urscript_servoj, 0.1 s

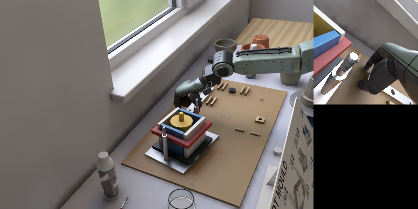R joints -11 13 71 -16 -48 26, 666 86 779, 3 0 -100, 99 -15 3, 21, tips 20 28 149, 20 84 151, 8 53 90, -13 49 80. Torso joints 753. Camera 320 1020 1478, 38 -75 -55, -91 -41 -7
servoj([-0.1850, 0.2270, 1.2336, -0.2789, -0.8325, 0.4590])
rq_move(208)
set_thumb([0.020, 0.028, 0.149])
set_index([0.020, 0.084, 0.151])
set_middle([0.008, 0.053, 0.090])
set_ring([-0.013, 0.049, 0.080])
set_torso([0.753])

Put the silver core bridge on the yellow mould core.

servoj([-0.1796, 0.2299, 1.2254, -0.2756, -0.8261, 0.4539])
rq_move(197)
set_thumb([0.020, 0.025, 0.149])
set_index([0.019, 0.087, 0.150])
